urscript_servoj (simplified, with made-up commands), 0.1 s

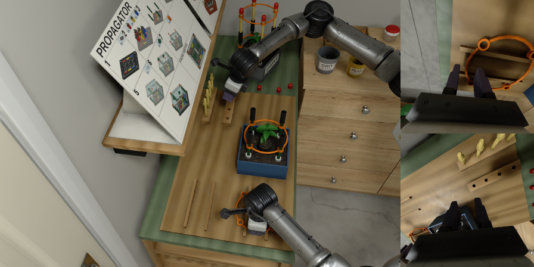R joints 111 50 -112 90 87 -78 69, 613 -361 201, 26 -15 -96, -50 -87 0, 31. L joints 79 25 -85 83 80 -90 43, 586 103 62, 0 0 -100, -26 -97 -1, 30. Torso joints 251. Base. Camera 726 545 1093, 1 -63 -77, -100 7 -7
right: servoj([1.9304, 0.8758, -1.9501, 1.5652, 1.5192, -1.3586, 1.1998])
right: rq_move(171)
left: servoj([1.3763, 0.4305, -1.4756, 1.4515, 1.3887, -1.5654, 0.7542])
left: rq_move(173)
set_torso([0.251])
set_base([0.000, 0.000, 0.0000])

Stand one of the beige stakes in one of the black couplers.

right: servoj([1.8380, 0.8002, -1.9220, 1.2851, 1.6335, -1.3688, 0.9866])
left: servoj([1.3769, 0.4304, -1.4755, 1.4498, 1.3891, -1.5656, 0.7525])
set_base([0.000, 0.000, -0.0001])
